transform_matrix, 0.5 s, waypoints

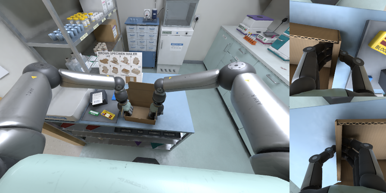R 484 -48 878, -1 0 -100, 1 100 0, 3, tips 0 -9 144, 23 14 142, 0 12 147, -23 10 147. L 485 183 868, 0 1 -100, 0 100 1, 4, tips 0 2 142, 23 -17 145, 0 -19 145, -23 -21 145. Base. Head 5 52. Camera 131 8 1547, 62 5 -79, 8 -100 0
right matrix: -1.000 0.009 -0.011 0.484 0.009 1.000 0.001 -0.048 0.011 0.001 -1.000 0.878; gripper: 0.003; thumb: 0.000 -0.009 0.144; index: 0.023 0.014 0.142; middle: 0.000 0.012 0.147; ring: -0.023 0.010 0.147
left matrix: -1.000 -0.001 -0.004 0.485 -0.001 1.000 0.014 0.183 0.004 0.014 -1.000 0.868; gripper: 0.004; thumb: 0.000 0.002 0.142; index: 0.023 -0.017 0.145; middle: 0.000 -0.019 0.145; ring: -0.023 -0.021 0.145
base: 0.000 0.000 0.000
head: 0.081 0.902

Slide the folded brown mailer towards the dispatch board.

right matrix: -1.000 0.013 -0.012 0.484 0.013 1.000 0.001 -0.048 0.012 0.000 -1.000 0.877; gripper: 0.000; thumb: 0.000 0.016 0.130; index: 0.023 0.011 0.141; middle: 0.000 -0.007 0.138; ring: -0.023 -0.008 0.138
left matrix: -1.000 -0.005 -0.005 0.485 -0.005 1.000 0.014 0.182 0.005 0.014 -1.000 0.868; gripper: 0.000; thumb: 0.000 -0.020 0.128; index: 0.023 -0.007 0.142; middle: 0.000 -0.006 0.141; ring: -0.023 -0.005 0.140
base: 0.000 0.017 0.000
head: 0.078 0.900
